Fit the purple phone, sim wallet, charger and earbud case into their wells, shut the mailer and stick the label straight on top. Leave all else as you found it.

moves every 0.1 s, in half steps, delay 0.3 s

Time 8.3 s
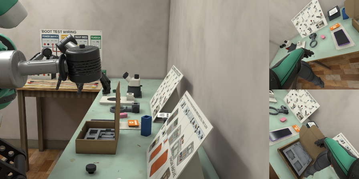C512 R459568533500600501593499537096t515488623i521606624m504606625r487607622l472604602e466529444 L410586627500600500407500464096t515512623i521394624m504394625r487393622l472396602e325585589

hold
R503474489501496496500
R510436473504490490500
R527422450506486489500
R546434433506486489500
R566460422506488491500
R576482421503488494500
R580504422501488499500
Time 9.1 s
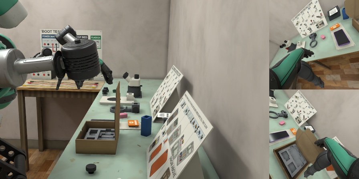C512 R463556526507600504590492543096t515488623i521606624m504606625r487607622l472604602e466525436 L410586628500600500407500464096t515512623i521394624m504394625r487393622l472396602e325585589

R579518426501490499500
R576536429500492500500
R573552432497492503500
R566568442496492507500
R556582452494492509500
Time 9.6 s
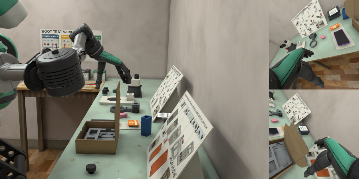C512 R483555506510599507584487552096t515488623i521606624m504606625r487607622l472604602e459529408 L410586627500600500407500464096t515512623i521394624m504394625r487393622l472396602e325585589

R542594466493494510500
R528604477493494510500
R516580487494496509500
R506538494
hold
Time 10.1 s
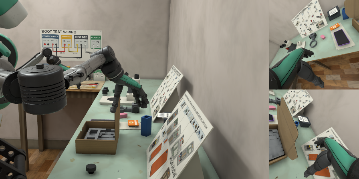C512 R498576493503600503581496558096t515488623i521606624m504606625r487607622l472604602e452537396 L410586627500600500407500464096t515512623i521394624m504394625r487393622l472396602e325585589

hold
hold
hold
B500504496
B502513487
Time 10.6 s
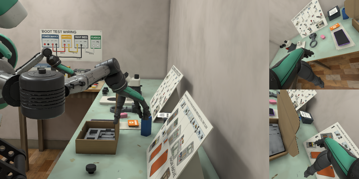C512 R499584492500600501580500559096t515488623i521606624m504606625r487607622l472604602e452540396 L410586627500600500407500464096t515512623i521394624m504394625r487393622l472396602e325585589

B503525474
B505537462
B507546453
B509553445
B509557441
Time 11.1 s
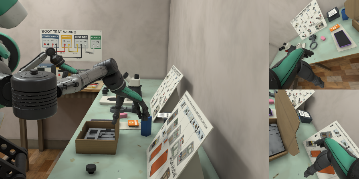C512 R497584491500600501583500555096t515488623i521606624m504606625r487607622l472604602e447539398 L416586631500600501405500469096t515512623i521394624m504394625r487393622l472396602e328585595

B509558440
B509556442
B508551448
L501498498 B506542457
B504531468
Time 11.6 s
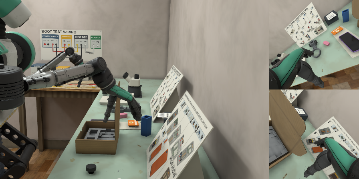C512 R491584493500600501593500537096t515488623i521606624m504606625r487607622l472604602e424540410 L439586646500600500401500488096t515512623i521394624m504394625r487393622l472396602e345585627

B503519480
hold
hold
hold
hold
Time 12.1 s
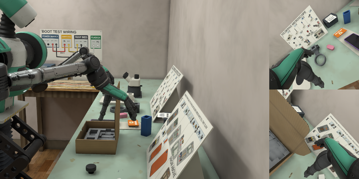C512 R487583495500600500597500526096t515488623i521606624m504606625r487607622l472604602e409540421 L455586653500600500400500500096t515512623i521394624m504394625r487393622l472396602e361585647

hold
hold
hold
hold
hold
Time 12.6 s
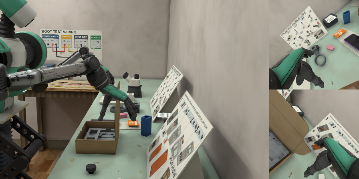C512 R487584494500600501597500526096t515488623i521606624m504606625r487607622l472604602e408540422 L455586652500600500400500500096t515512623i521394624m504394625r487393622l472396602e361585647

Li499500500m500513500r500505501
Li496500500m500539491r500528499l501515506
Li495500500m501556468r501560478l505546502
Li495500500m502547454r502559452l507563478
Lm502523460r504535447l506548454
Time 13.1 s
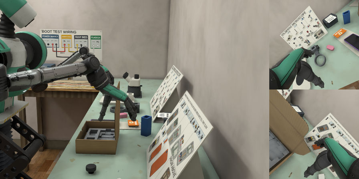C512 R487584494500600501597500526096t515488623i521606624m504606625r487607622l472604602e408540422 L455586652500600500400500500096t515512623i521394624m504401625r487396622l472396602e361585647

Lr502508466l504519457
Lm500501492l500500479
Ll501500496
Lm500500499r500500499l500500498
hold
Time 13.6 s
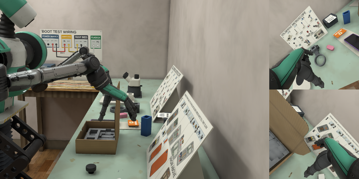C512 R487584494500600501597500526096t515488623i521606624m504606625r487607622l472604602e408540422 L455586652500600500400500500072t515512623i515395624m506456576r490460568l479462564e361585647

Ll500500498
Ll500500499
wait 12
L514504482505514498500
L528510464509530495500
L537512455510536491500
L537514455510536491500
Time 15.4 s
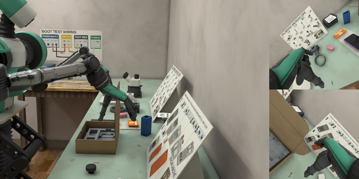C512 R487584494500600501597500526096t515488623i521606624m504606625r487607622l472604602e408540422 L455586652500600501400500501072t515512623i515395624m506456574r490460566l478461560e361585647

L538516453510536491500
L538516453508538491500
L538516453508538491500
L538516451508536491500
L540516452508536491500
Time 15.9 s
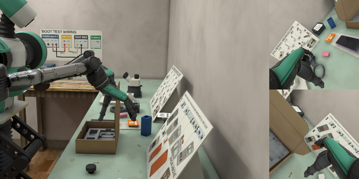C512 R487584494500600501597500526096t515488623i521606624m504606625r487607622l472604602e408540422 L464590640508599509406505533072t515512623i515395624m506456574r490460566l478461560e365583649

L541516450507538490500
L541516450507538490500
L541514450507536490500
L541514450508536491500
L542516448508538491500
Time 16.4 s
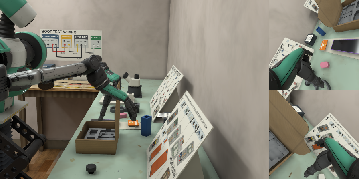C512 R487584494500600501597500526096t515488623i521606624m504606625r487607622l472604602e408539422 L475594628519597512423508563072t515512623i515395624m506456574r490460566l478461560e372581651

L544516447508538491500
L544516447507536490500
L543516446508536491500
L543516446508536491500
L544516447508538491500
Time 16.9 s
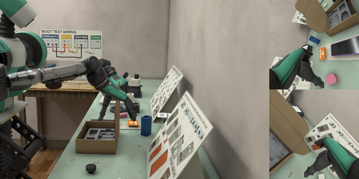C512 R487584494500600501597500526096t515488623i521606624m504606625r487607622l472604602e408540422 L487598614530595511449506586072t515512623i515395624m506456574r490460566l478461560e384580650

L542520448508538491500
L540526452509536489500
L533530458507532488500
L520520474503522493500
hold
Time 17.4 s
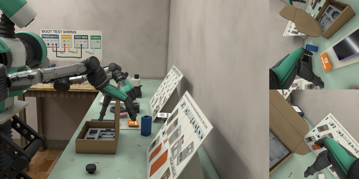C512 R487584494500600501597500526096t515488623i521606624m504606625r487607622l472604602e408539422 L498604601541591507480502598072t515512623i515395624m506456574r490460566l478461560e399581643

hold
hold
hold
hold
hold
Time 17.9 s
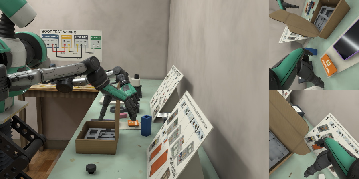C512 R487584494500600501597500526096t515488623i521606624m504606625r487607622l472604602e408540422 L502607596545589503493500600072t515512623i515395624m506456574r490460566l478461560e404582638

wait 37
L501528498
L499554497500502500500
L499562497
L501552498
L499548497
L499540497
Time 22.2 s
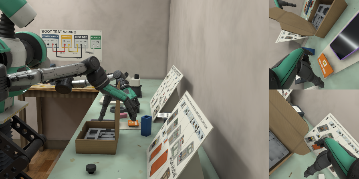C512 R487584494500600501597500526096t515488623i521606624m504606625r487607622l472604602e408540422 L502614596545589503494500600072t515512623i515395624m506456574r490460566l478461560e403584638

L498524499
hold
hold
hold
hold
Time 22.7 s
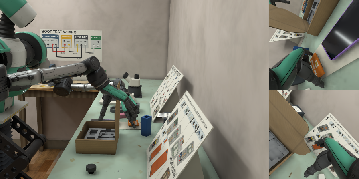C512 R487584494500600501597500526096t515488623i521606624m504606625r487607622l472604602e408540422 L502624595545589503494500600072t515512623i515395624m506456574r490460566l478461560e401587635

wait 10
L497498501t500499500i500504501
L497496501t500495502i500510502
L497496501500498500500t500496501i500510501
Lt500492501i500507501
Li500505500
Lt500495500i500505500
Lt500499500i500502500
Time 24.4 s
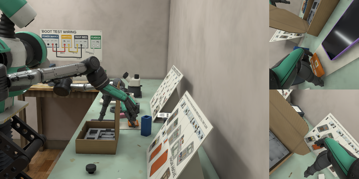C512 R487584494500600501597500526096t515488623i521606624m504606625r487607622l472604602e408540422 L502623596545589503493500600064t515509624i515404625m506456574r490460566l478461560e401586636

Lt500494502i500506501m500500499r500500499l501499498
Lt500488502i501510501m500500497r500500497
Lt500487502i501511501l501499497
Li501512501m500500497r500500497
Li500512501m500500497r500500497l501500498
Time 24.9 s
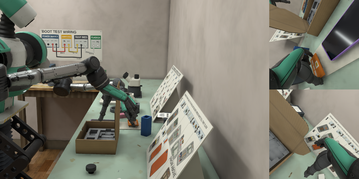C512 R487584494500600501597500526096t515488623i521606624m504606625r487607622l472604602e408540422 L502623596545589503493500600058t515505624i515407625m506456574r490460566l478461560e401587636

Lm500500497r500500497l500500498
Lm500500497r500500497l500500498
hold
Lm500500497r500499497l500499498
hold
Lm500500497r500499498l500499498
L498492499
L492458503m500499498r499499498l500499498
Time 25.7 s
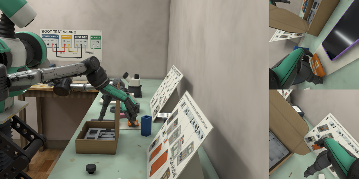C512 R487584494500600501597500526096t515488623i521606624m504606625r487607622l472604602e408540422 L502623596545589503493500600057t515503625i515407625m506456566r490459559l479460554e401587636

L483424508500502500500
L462414516498502499500
L438424523
L420438520497502501500e440486544
L411446510497504501500
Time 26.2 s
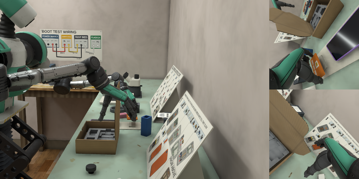C512 R487584494500600501597500526096t515488623i521606624m504606625r487607622l472604602e408540422 L499613597546589503494500600057t515503625i515407626m506455563r490458556l478458551e400585638

L410458487497504501500
L413466465
L427478438497502501500
L443488419499504502500
L462498405
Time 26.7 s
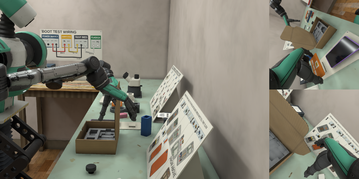C512 R487584494500600501597500526096t515488623i521606624m504606625r487607622l472604602e408539422 L478598598546589500496502600057t515503625i515407626m506455563r490458556l478458551e386580649

L476504398499504502500
L489510395e543536455
L498514394500504500500e548540444
L504518395e551538437
L509522397503504499500e550532434
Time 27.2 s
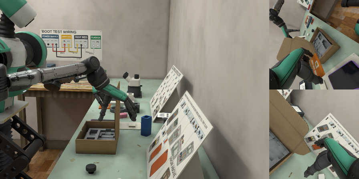C512 R487584494500600501597500526096t515488623i521606624m504606625r487607622l472604602e408539422 L466597575545589499498502600057t515503625i515407626m506455563r490458556l478458551e384583648

L514530402e547530431
L517538409503504499500e537526433
L518560434
L517574461
L508556486
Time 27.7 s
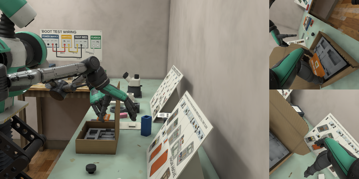C512 R487584494500600501597500526096t515488623i521606624m504606625r487607622l472604602e408539422 L468604549545589500501500600057t515503625i515407626m506455563r490458556l478458551e398592631

L503524499
hold
hold
hold
L500500500
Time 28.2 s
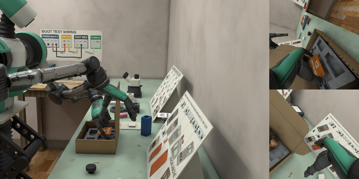C512 R487584494500600501597500526096t515488623i521606624m504606625r487607622l472604602e408540422 L471615541545589500502499600057t515503625i515407626m506455563r490458556l478458551e399595624

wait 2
L504508500503500514500
L509518499506498527500
L507520499506498527500
L504520500504498517500
L503514497502500510500
L503508497501500503500
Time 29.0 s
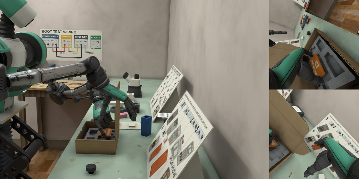C512 R487584494500600501597500526096t515488623i521606624m504606625r487607622l472604602e408540422 L472617541537593502501498600057t515503625i515407626m506455563r490458556l478458551e402595622

L504504495
L504502495
hold
L503502499
hold
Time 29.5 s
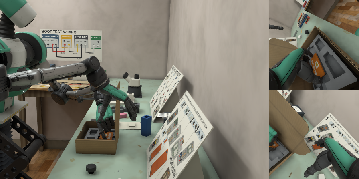C512 R487584494500600501597500526096t515488623i521606624m504606625r487607622l472604602e408540422 L473620541529596503501496600057t515503625i515407625m506455563r490458556l478458551e405594619

hold
L500500500500500500500
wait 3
Lt500493501i501507501r500499500
Lt500499500i500501500r500499500
Lt500501500i500499500r500501500
